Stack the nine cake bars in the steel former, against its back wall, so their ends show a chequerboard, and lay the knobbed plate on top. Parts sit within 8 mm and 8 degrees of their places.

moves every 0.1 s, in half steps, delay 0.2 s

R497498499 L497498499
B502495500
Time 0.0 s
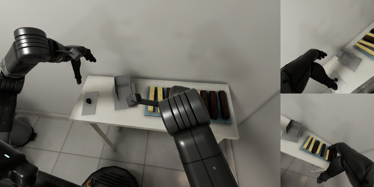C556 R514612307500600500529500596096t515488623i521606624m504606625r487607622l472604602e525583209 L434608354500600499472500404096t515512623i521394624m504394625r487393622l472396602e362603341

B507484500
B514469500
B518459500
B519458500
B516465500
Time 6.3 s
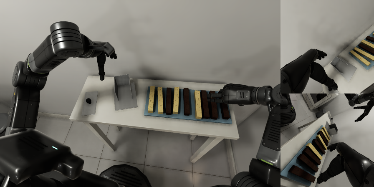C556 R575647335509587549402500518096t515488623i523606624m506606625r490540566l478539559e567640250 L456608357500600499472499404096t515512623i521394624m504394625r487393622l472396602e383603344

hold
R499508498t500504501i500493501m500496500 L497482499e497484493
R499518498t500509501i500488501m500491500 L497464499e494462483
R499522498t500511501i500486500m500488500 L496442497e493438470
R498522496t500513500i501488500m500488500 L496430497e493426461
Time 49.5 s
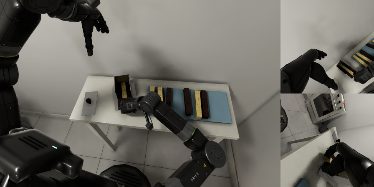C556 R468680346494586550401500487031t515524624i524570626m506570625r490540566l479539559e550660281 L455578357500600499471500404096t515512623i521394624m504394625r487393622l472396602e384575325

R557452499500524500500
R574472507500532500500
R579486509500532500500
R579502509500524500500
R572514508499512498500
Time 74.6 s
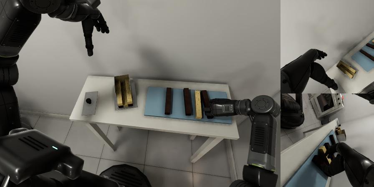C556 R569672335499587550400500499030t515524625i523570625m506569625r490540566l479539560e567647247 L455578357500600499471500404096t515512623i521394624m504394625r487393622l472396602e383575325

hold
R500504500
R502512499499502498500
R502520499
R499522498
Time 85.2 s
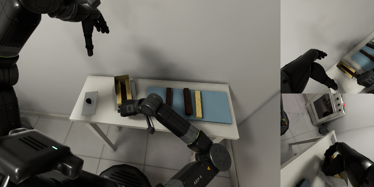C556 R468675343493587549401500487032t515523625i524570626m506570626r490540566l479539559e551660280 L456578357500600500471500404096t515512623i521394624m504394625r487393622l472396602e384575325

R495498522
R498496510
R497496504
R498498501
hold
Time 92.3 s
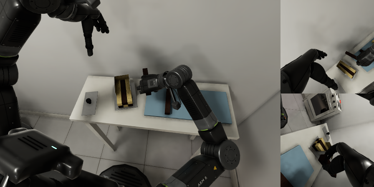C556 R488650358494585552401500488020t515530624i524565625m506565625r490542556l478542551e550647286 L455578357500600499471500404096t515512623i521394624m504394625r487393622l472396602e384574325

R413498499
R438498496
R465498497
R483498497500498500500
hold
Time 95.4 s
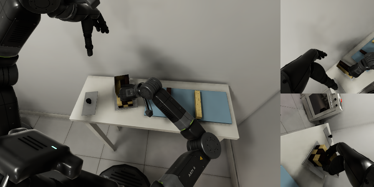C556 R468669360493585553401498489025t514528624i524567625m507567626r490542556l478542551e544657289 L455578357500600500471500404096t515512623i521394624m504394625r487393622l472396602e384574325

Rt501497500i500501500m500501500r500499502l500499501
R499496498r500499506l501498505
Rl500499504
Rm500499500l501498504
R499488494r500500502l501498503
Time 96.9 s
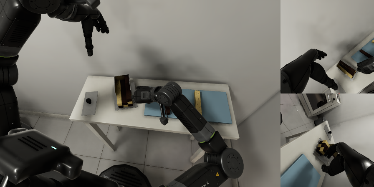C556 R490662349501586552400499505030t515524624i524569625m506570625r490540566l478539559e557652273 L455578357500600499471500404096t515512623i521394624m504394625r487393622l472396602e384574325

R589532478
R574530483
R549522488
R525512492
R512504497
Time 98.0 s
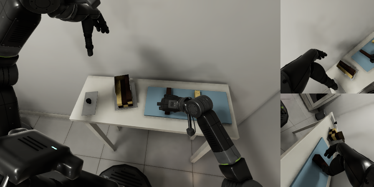C556 R518672343508587549401500516030t515525624i524569625m506570625r490540566l478539559e565652251 L455578357500600499471500404096t515512623i521394624m504394625r487393622l472396602e383574325

R496518497
R496522497e502500490
R497524499
R498518501t500502500i500498500m500497500
R497516499t500504500i500495500m500495500
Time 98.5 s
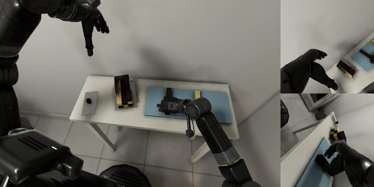C556 R518676343508587549401500516030t515525624i524569625m506570625r490540566l478539559e565653250 L456578357500600499471500404096t515512623i521394624m504394625r487393622l472396602e383574325

R497510499t500504500m500495500
R499506498t500504500i500495500m500494500
R499504498t501505499i499498500m500497499
Rt502517495i499493497m500492496r500500497l501501498
R499502498500500500500t503528490i498488496m499488494
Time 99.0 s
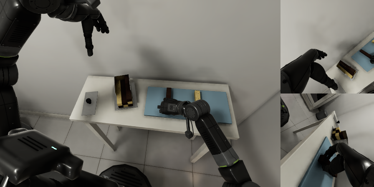C556 R518679343508587549401500516023t515527625i524565626m506565626r490540566l478539559e565654249 L455578357500600500471500404096t515512623i521394624m504394625r487393622l472396602e383574325

Rt504530488i498486495m499486494r500500497l501500497
Ri498485495m499485494r500500497l500500498
Rl500500498
Rr500500497l500500498
Rl501501498
R497488499r500501497l501501498
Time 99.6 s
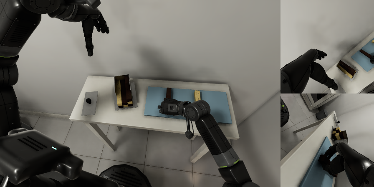C556 R518680343508586550401500516020t514529624i524564625m506565625r490540561l479540555e565654249 L456578357500600499471500404096t515512623i521394624m504394625r487393622l472396602e384574325

R497468499
R497436499r500501498l500500498
R497408499
R492390502
R483386506r499501499l500501499
R459404517500492500500
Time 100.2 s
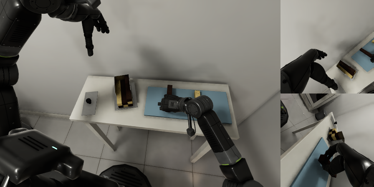C556 R518669343508587549401500516020t515529624i524564625m506564625r490541557l479541552e565651251 L456578357500600499471500404096t515512623i521394624m504394625r487393622l472396602e383574325

R430436535502480499500e476482584
R407470546503472501500r500501499
R395486550504472500500
R391492545504474500500
R389496537504476498500
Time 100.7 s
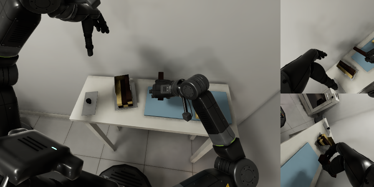C556 R506650350502586551400500505020t515529624i524564625m506564625r490542556l478542551e560646270 L455578357500600500471500404096t515512623i521394624m504394625r487393622l472396602e383574325

R388496525503482501500
R382500512e454494562
R384498502
R389500495502500499500
R408498493
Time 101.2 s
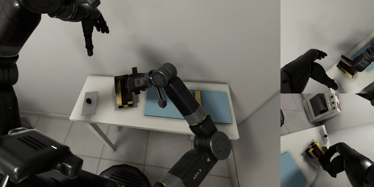C556 R477649358493585552401499488020t515529624i524564625m506564625r490543556l478542551e547646290 L455578357500600500471500404096t515512623i521394624m504394625r487393622l472396602e384574325

R435502493
R463498496
R482498495
hold
hold
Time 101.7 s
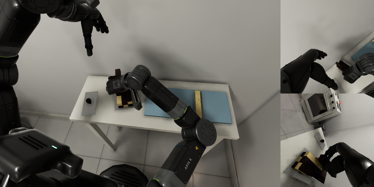C556 R457650357494585552401500488020t515529624i524564625m506564625r490543556l478542551e538644299 L455578357500600499471500404096t515512623i521394624m504394625r487393622l472396602e384575325

R499498498
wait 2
R495518498500498500500
R492538497
R492554497500496500500
R492554497502494499500
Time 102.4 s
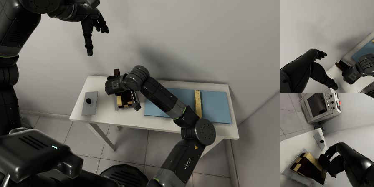C556 R456651357493585552401500487020t515529624i524564625m506564625r490543556l478542551e538645299 L455578357500600500471500404096t515512623i521394624m504394625r487393622l472396602e384575325

R493550499502492499500
R493542499500494500500
R496534502
R498528501t501522492i498488496m500489495
R498516501t500508498i499496499m500496499
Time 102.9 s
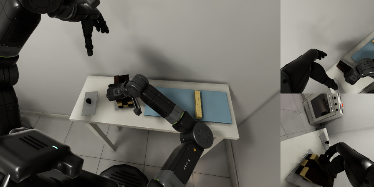C556 R454664357491585552402500483020t516529624i524565625m506564625r490543556l478542551e538653297 L455578357500600499471500404096t515512623i521394624m504394625r487393622l472396602e384575325

R498508501t500499500i500501500m500501500
Rt500499500m500501500
R499498498t500499500i500502500m500502500
Rt500499500i500502500m500502500
R500494496t500497500i500503500m500503500
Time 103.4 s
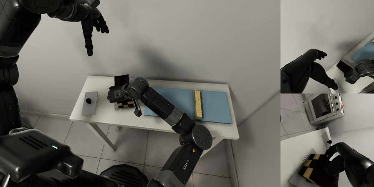C556 R454668358491585552402500483024t516527624i524566625m506566626r490543556l478542551e538655296 L455578357500600499471500404096t515512623i521394624m504394625r487393622l472396602e384575325

hold
R499496498i500501500m500502500r500498502l500499502
Rr500497504l500498505
Rr500499506l500499504
Rr500500504
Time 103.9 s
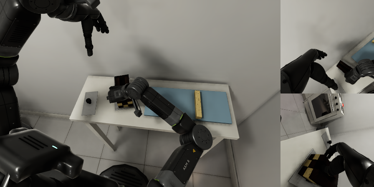C556 R454668357491585552402500482031t515524624i524569625m506569626r490541557l478541552e538655297 L455578357500600499471500404096t515512623i521394624m504394625r487393622l472396602e384575325

R499488494r500500502l501500502
R499470485r500500502
R515452475r500499503l501499503
R539444466500504500500r500500502e535468477
R570458465500508500500r500500502l500500502
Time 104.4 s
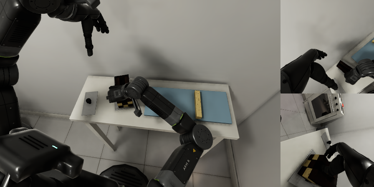C556 R454666356491585552402500482031t515524624i524569625m506570626r490540563l479540557e538654297 L455578357500600499471500404096t515512623i521394624m504394625r487393622l472396602e384575325

R595482471500510500500l500500501
R611504476498510501500
R614510479497512499500
R614510479497512499500
R610508481497512499500
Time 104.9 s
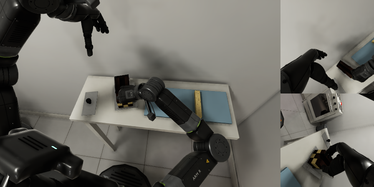C556 R473658349494585552401500488031t515524624i524569625m506570626r490540566l479539559e550651285 L455578357500600500471500404096t515512623i521394624m504394625r487393622l472396602e384575325

R612508480498514501500
R610508481499514498500e535490419
R610510481499512498500e531486421
R612510480499512498500
R610510481497512499500
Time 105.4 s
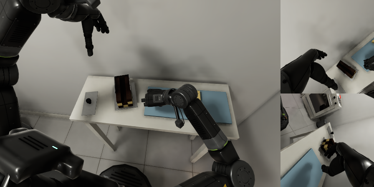C556 R502661345499586551400499500031t515524624i524569625m506570626r490540566l479539559e562651264 L456578357500600499471500404096t515512623i521394624m504394625r487393622l472396602e384575325

R612506480497514499500
R610510481497512499500
R610514479499512498500
R606520481500510500500
R602526482
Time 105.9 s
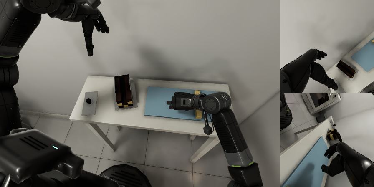C556 R531664340505586550401500510031t515524624i524569625m506570626r490540566l479539559e567648247 L456578357500600500471500404096t515512623i521394624m504394625r487393622l472396602e384575325

R580528486
R555522489499502498500e501494488
R530512493
R514504496
hold
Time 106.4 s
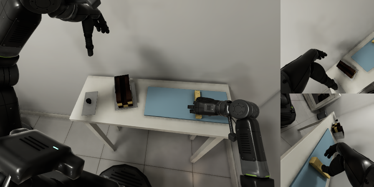C556 R554671337507587550401499515031t515524624i524569625m506570626r490540566l479539559e567647239 L456578357500600500471500404096t515512623i521394624m504394625r487393622l472396602e384575325

hold
R497498499
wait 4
R497496499
hold
hold
R496502500
R496510500
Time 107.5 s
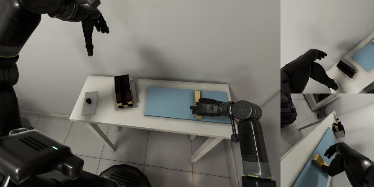C556 R556672336508587549401500516031t515524624i524569625m506570626r490540566l479539559e568647239 L456578357500600500471500404096t515512623i521394624m504394625r487393622l472396602e383575325

R496518497
R498522496
R499522498
R497520499t500502500i500498500m500496499
R497516499t500504500i500495500m500494499
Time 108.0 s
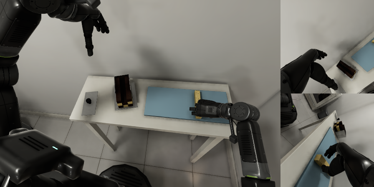C556 R556676336508587549401500516031t515524624i524569625m506570626r490540566l479539559e567648238 L456578357500600500471500404096t515512623i521394624m504394625r487393622l472396602e383575325

R497512499
R497506499t499504500i500495500m500496500
R497502499t500499500i500499500m501500500
Rt501511497i499495498m500496498r500500499l500500499
Rt503523493i499490497m500490496r500500497l501500497
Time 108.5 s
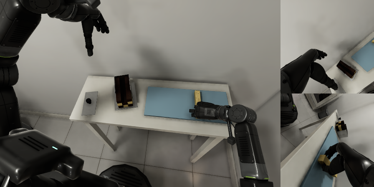C556 R556679336508587550401500515024t515526624i524565626m506565625r490540566l479539559e567648237 L455578357500600500471500404096t515512623i521394624m504394625r487393622l472396602e383575325

Rt504530489i498486495m499486494
Rr500500497l501501497
Rt503529489i498485495m499486494r500500497
Rl500500498
Rt504529489r500500497l500500498
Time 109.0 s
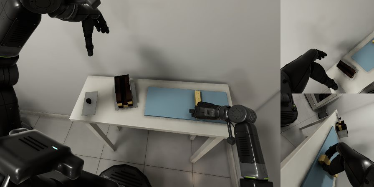C556 R556680336508587549401500515020t515529624i523564625m506564625r490540562l479540555e567648237 L456578357500600499471500404096t515512623i521394624m504394625r487393622l472396602e383575325

R497486499
R497468499r500501497l500501498
R496440500
R490414498
R470404497498496496500r500501499l500501499
R437416492498492490500
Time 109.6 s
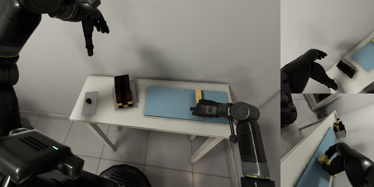C556 R556672336508587549401500516020t515529624i524564625m506564625r490541557l479541552e567647238 L456578357500600499471500404096t515512623i521394624m504394625r487393622l472396602e383575325

R409436490496490486500e500482529
R393454489495488485500r499501499e499486531
R388468489495486485500e497494539
R386472488495486485500e494494552
R386470488495488485500
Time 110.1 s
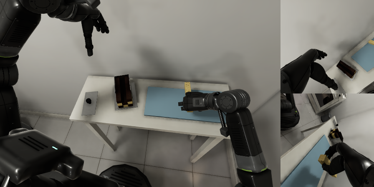C556 R537656334512587547401510508020t515529624i524564625m506564625r490542556l478542551e568643245 L455578357500600499471500404096t515512623i521394624m504394625r487393622l472396602e383575325

R386470488495488485500
R387472490495486485500
R386470488495486485500
R386472488495486485500
R386472488495488485500
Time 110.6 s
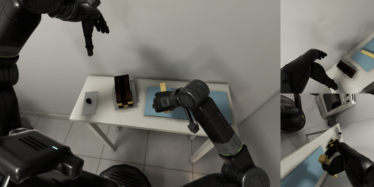C556 R509649331519587545403524496020t515529624i524564625m506564625r490542556l478542551e564641262 L455578357500600499471500404096t515512623i521394624m504394625r487393622l472396602e384575325

R385480486494488487500
R383490487495490489500e442462587
R387502485498494492500
R396512485
R414516488
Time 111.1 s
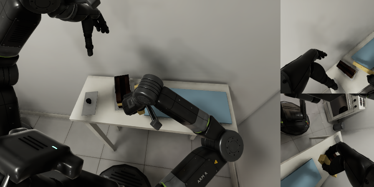C556 R478645328526586544408536485020t515529624i524564625m506564625r490542556l478542551e549631289 L455578357500600500471500404096t515512623i521394624m504394625r487393622l472396602e384574325

R440512491
R466506494
R482502495
hold
R497498499
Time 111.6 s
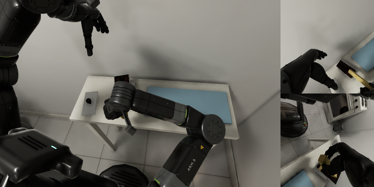C556 R465648326526586544408536485020t515529624i524564625m506564625r490542556l478542551e540630298 L455578357500600499471500404096t515512623i521394624m504394625r487393622l472396602e384574325

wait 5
R501498497
hold
hold
hold
R497508499498500501500
